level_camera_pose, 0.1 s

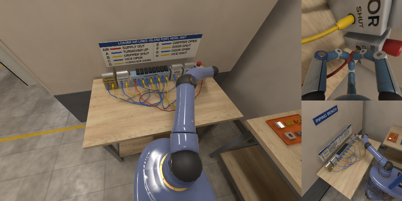R 428 646 788, 10 69 72, 61 -61 51, 10, tips 0 -14 132, 9 5 132, -13 7 132. Base. Head -12 52. Camera 709, 0 79 62, 100 0 0
R607662447510569572561439551010t500500500i500500500m500500500 B500500500 E500500

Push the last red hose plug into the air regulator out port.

R607661447509569572561439551000t499513491i499500500m514487486
